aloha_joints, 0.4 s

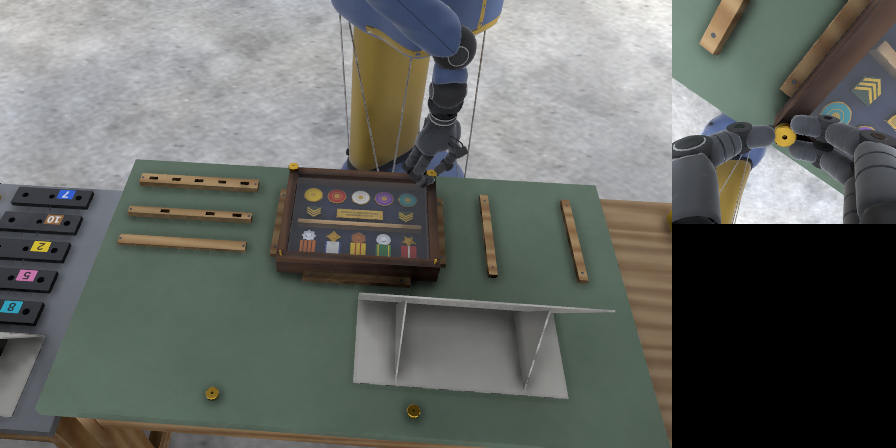R joints -28 130 8 132 -49 10 -117, 526 -448 60, -1 1 -100, -8 -100 -1, 14, tips 0 -21 158, 15 16 158, -15 16 158. Torso joints 631. Base. Camera 1185 -1227 1094, -51 38 -78, 59 81 1
[-0.481, 2.261, 0.134, 2.304, -0.847, 0.179, -2.042, 0.09, 0.000, -0.021, 0.158, 0.015, 0.016, 0.158, -0.015, 0.016, 0.158, 0.631, 0.000, 0.000, 0.000]

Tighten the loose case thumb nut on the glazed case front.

[-0.489, 2.229, 0.165, 2.300, -0.891, 0.174, -1.295, 0.00, 0.000, -0.015, 0.156, 0.015, 0.013, 0.158, -0.015, 0.013, 0.158, 0.631, 0.000, 0.000, 0.000]
